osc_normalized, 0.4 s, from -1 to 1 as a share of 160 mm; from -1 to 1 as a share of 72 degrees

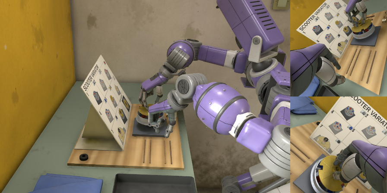R 531 -15 118, 0 0 -100, 97 25 0, 16, tips 15 30 124, 24 61 126, 6 62 125, -10 43 56. L 471 239 149, 0 0 -100, -82 57 0, 11, tips 15 -28 124, 15 -65 125, 7 -43 74, -10 -40 66. Base. Camera 441 1114 657, 9 -91 -40, -99 -11 2

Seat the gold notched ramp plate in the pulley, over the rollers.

[0.001, 0.000, -0.056, 0.000, 0.000, 0.000, 0.98, 0.000, 0.000, 0.000, 0.000, 0.000, 0.000, 0.000, 0.000, 0.000, 0.000, 0.000, 0.000, 0.000, 0.000, 0.000, 0.000, 0.000, 0.000, 0.78, 0.000, 0.000, 0.000, 0.000, 0.000, 0.000, 0.000, 0.000, 0.000, 0.000, 0.000, 0.000, 0.000, 0.000, 0.000]
